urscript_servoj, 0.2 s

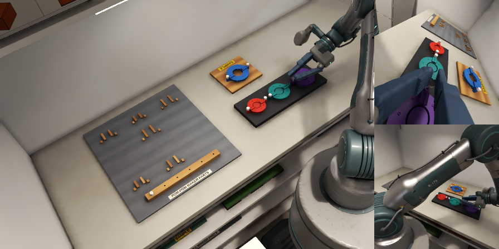R joints 48 50 95 44 85 12, 460 -224 79, 16 86 -48, 97 -5 23, 9. Torso joints 145. Base. Camera -142 602 1074, 54 -30 -78, -60 -79 -11
servoj([0.8442, 0.8656, 1.6632, 0.7706, 1.4813, 0.2027])
rq_move(228)
set_torso([0.145])
set_base([0.000, 0.000, 0.0000])

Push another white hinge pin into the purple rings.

servoj([0.8426, 0.8733, 1.6587, 0.7725, 1.4779, 0.2018])
rq_move(236)
set_base([0.000, 0.000, 0.0002])
